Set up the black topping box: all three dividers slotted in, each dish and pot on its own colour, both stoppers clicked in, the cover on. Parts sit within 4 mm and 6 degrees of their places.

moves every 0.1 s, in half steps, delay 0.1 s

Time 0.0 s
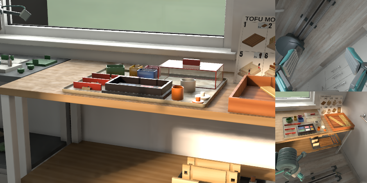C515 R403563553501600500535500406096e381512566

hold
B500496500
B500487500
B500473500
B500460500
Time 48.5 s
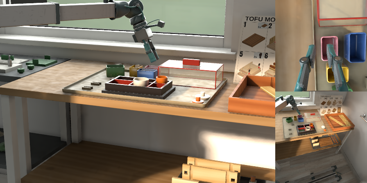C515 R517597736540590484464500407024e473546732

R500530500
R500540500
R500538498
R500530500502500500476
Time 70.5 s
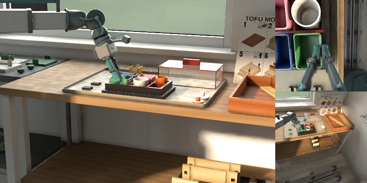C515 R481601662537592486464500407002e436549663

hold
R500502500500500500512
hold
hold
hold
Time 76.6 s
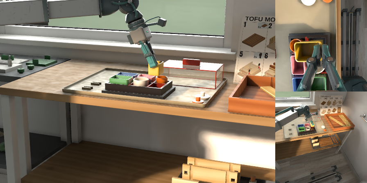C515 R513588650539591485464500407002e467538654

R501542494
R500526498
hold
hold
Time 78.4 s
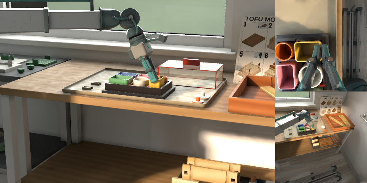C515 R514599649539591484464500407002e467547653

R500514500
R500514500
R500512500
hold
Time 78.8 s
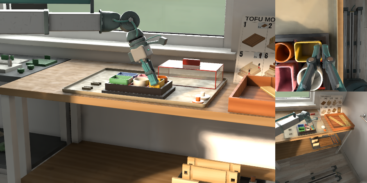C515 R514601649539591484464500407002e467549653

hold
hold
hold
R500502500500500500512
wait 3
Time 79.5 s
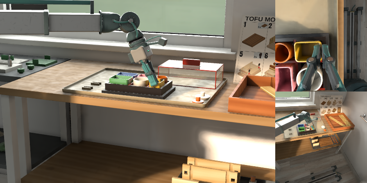C515 R514602649539591485464500407008e467549653

hold
hold
R500496500
R500486500
R502472500
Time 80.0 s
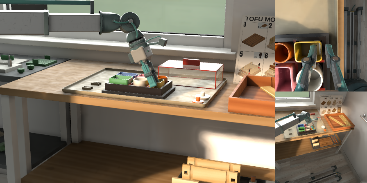C515 R514601649539591485464500407018e467549653

R510452501
R526440499500500500518
R554444497
R584460494
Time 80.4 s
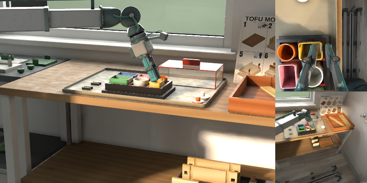C515 R516594649539591485464500407018e470542653

R618478490
R640492488500500498500
R652504489
R648516489
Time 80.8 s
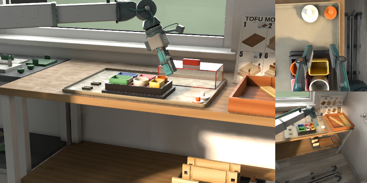C515 R538590647539591485464500407036e490540652

R628534491
R600548492
R566548493500500498500
R538538496
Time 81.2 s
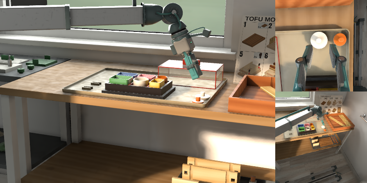C515 R554596646539591484464500407036e508545651

R518524498
hold
hold
hold
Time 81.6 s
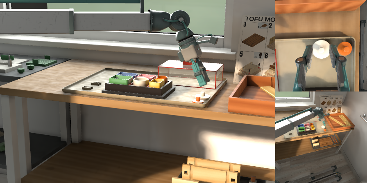C515 R558600645540590484464500407036e510548651

R500508502
R500518502
R500534500
R500546500
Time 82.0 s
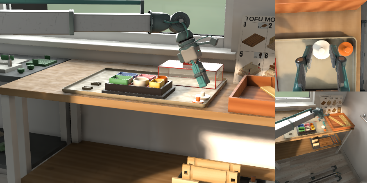C515 R558602645540590484464500407036e510550651

R500546500
R500538500500500500464
R500524500
hold
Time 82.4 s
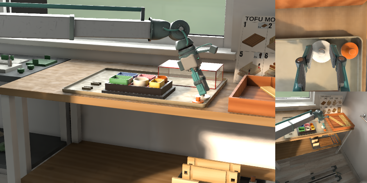C515 R558608645540590484464500407031e510556651

hold
hold
hold
R500498500
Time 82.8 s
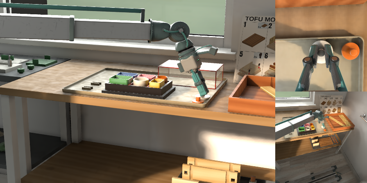C515 R558609645541590484464500407014e510556651

R498490500
R492476503
R479452506
R459430512
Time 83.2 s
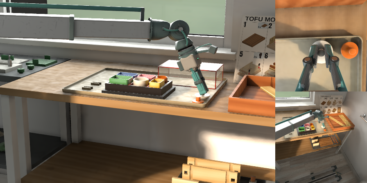C515 R556604646540590484464500407014e509554651

R432414519
R404410526
R381420532
R363438536
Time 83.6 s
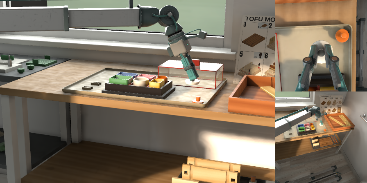C515 R541591650541590484464500407014e496541655

R353462539
R349482539
R357494536
R369502535
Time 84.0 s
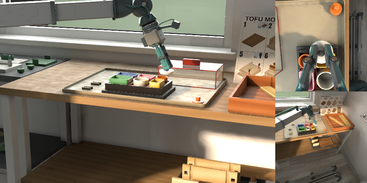C515 R517587657541590484464500407014e472537660

R392514529
R416526524
R445532516
R469530509
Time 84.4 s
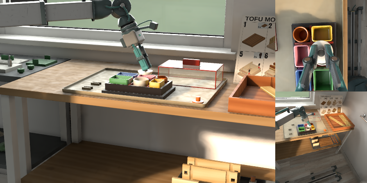C515 R504591660541590484464500407014e457540663

R486520503
hold
R498504500
hold
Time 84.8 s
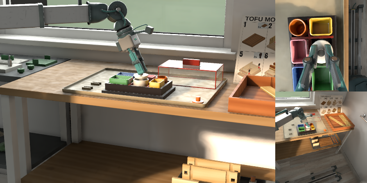C515 R503593661540590484464500407014e456542663

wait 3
R500502500
R500504500
R500510500
R500512500
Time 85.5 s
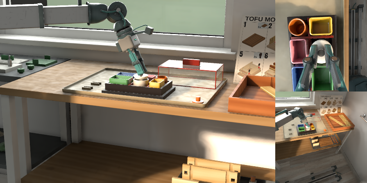C515 R503594661540590484464500407014e456543663

R500514500
R500514500
R500516500
R502516500
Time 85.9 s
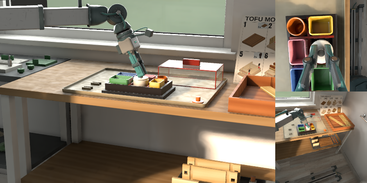C515 R503596661541590484464500407014e456545663

R502518500
R502522500
R502526500
R504528500
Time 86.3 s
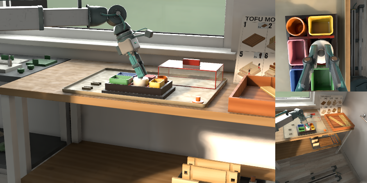C515 R503596660541590484464500407014e456545663

R504530500
hold
hold
R502514500
R500502500500500504515
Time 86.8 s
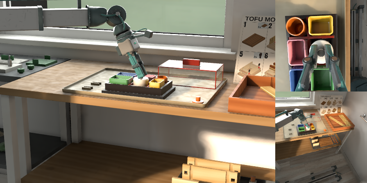C515 R503596660541590484464500407014e456546663

R500500500
hold
hold
R500500500500500500500
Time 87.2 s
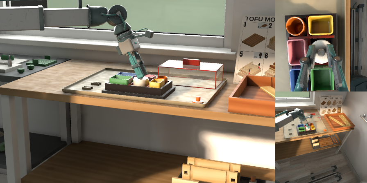C515 R503596660540590484464500407030e456545663

hold
R500498500
R500490500
R502478500
R510456495500504500500
R521442488500510502506
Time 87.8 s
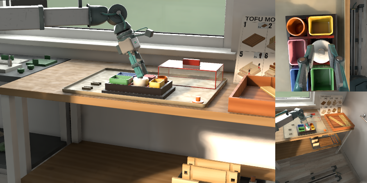C515 R503594660540590484464500407030e456543663

R543442472502520502500
R566456457502532504500
R597476440502544504500
R617494426502554504500
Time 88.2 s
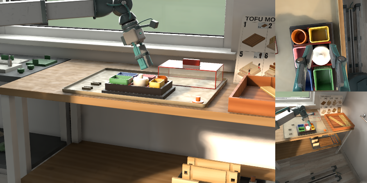C515 R510586656537591481453500412036e467535661

R631514419500560502500
R636528412498564500500
R636544414496562498500
R629554419496560498500
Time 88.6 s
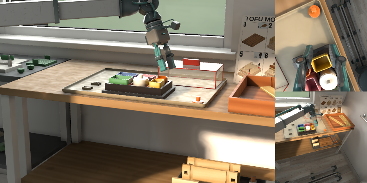C515 R531588643527591470427500432036e494538655

R610558431496552496500
R587554443496542496500
R560540460496528496500
R536528476498516498500
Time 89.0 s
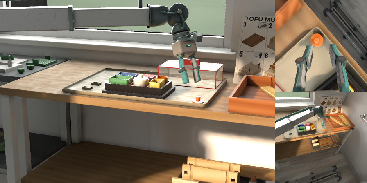C515 R548597632519590462410500455036e514546650

R517516490
hold
hold
hold
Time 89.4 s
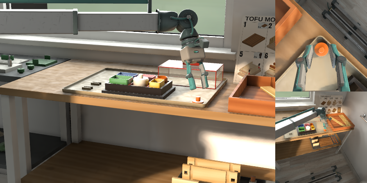C515 R552599630517590460408500460036e517548649

R500508500
R500518500
R500536500
R500546500
R502546500
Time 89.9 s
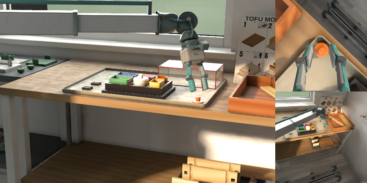C515 R551604629517590460408500460036e517552649

R500538500500500500464
R500524500
hold
hold
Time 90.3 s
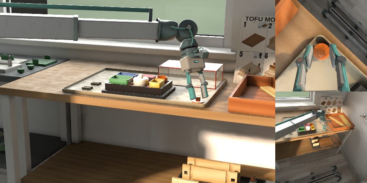C515 R552609629517590460408500460023e517556649

hold
hold
R500498500
R498490502
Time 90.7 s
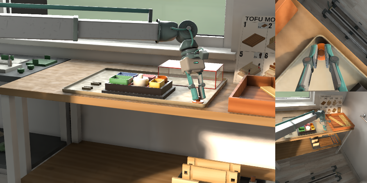C515 R552609629517590460408500460014e517556649

R495474507500498500500
R484448522500492500500
R472426539500486500500
R452412565500476500500
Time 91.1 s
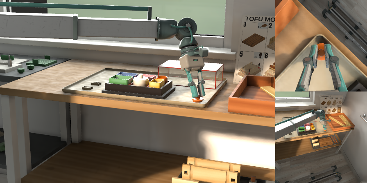C515 R550604631518590460409500458014e514550651

R434410587500466500500
R418422607500458500500
R409444618500454500500
R408468622500452500500
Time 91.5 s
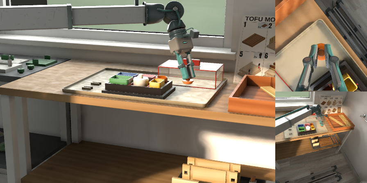C515 R540590645525590465419500442014e498539663

R411490615500454500500
R425508598500462500500
R441524576500470500500
R463530552500480500500
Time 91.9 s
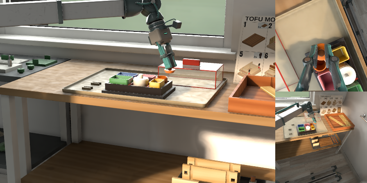C515 R525589665534590472437500423014e482539674

R479532530500488500500
R489522515
hold
hold
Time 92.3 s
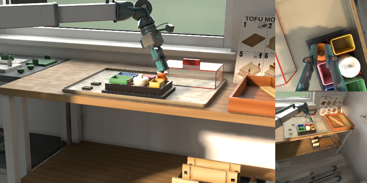C515 R522593669535590474441500419014e478542677

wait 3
R500502498
R500504498
R500510500
R500512500
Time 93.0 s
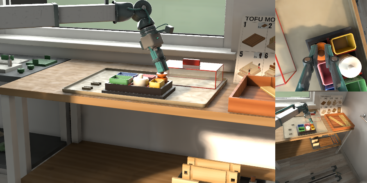C515 R522594668535590474441500419014e478543676

R500514500
R500516500
R500516500
R502516500
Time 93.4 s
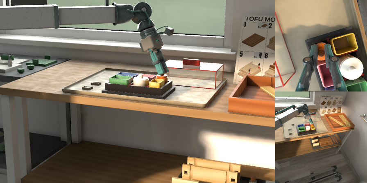C515 R522596668535590474441500419014e478545676

R502520500
R502524498
R504528498
R504532498
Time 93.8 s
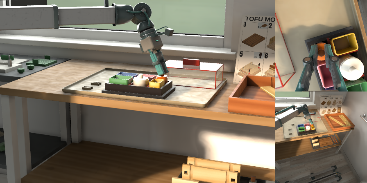C515 R522596668536589474441500419014e478545676

hold
hold
hold
R502516500
R500504500500500502516
